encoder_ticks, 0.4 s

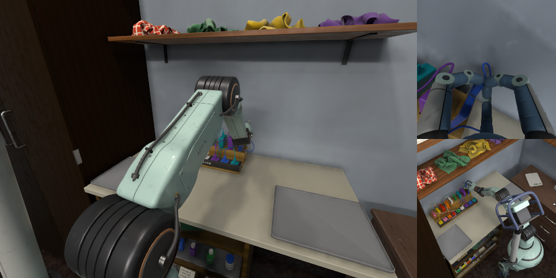R joints 3 54 77 -19 -37 103, 839 4 189, 97 14 -18, 15 -99 1, 3, tips 0 -13 133, 3 3 132, -9 6 132. Torso joints 309. Base. Camera -150 -185 551, 85 35 -40, 38 -93 0
2082,2661,2921,1832,1632,3223,3,0,-13,133,3,3,132,-9,6,132,309,0,0,2048

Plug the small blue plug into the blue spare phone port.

2081,2656,2928,1834,1632,3221,0,0,-8,130,-2,-1,128,-4,3,128,309,0,0,2048
